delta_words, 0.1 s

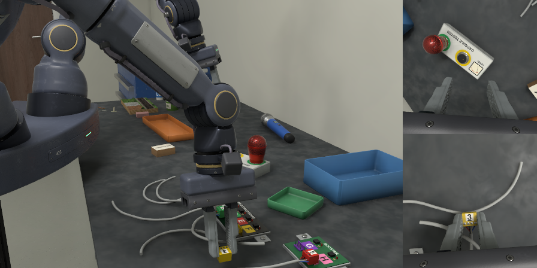R 31 355 565, 7 97 -22, -95 0 -32, 19. L 17 206 1045, 29 96 -5, -92 29 25, 50. Base. Camera 399, 0 28 96, 100 1 0

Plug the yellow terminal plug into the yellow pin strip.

R left 7 up 2 near 2 tipaway 1 ccw 15 close 10 L right 0 B500500500
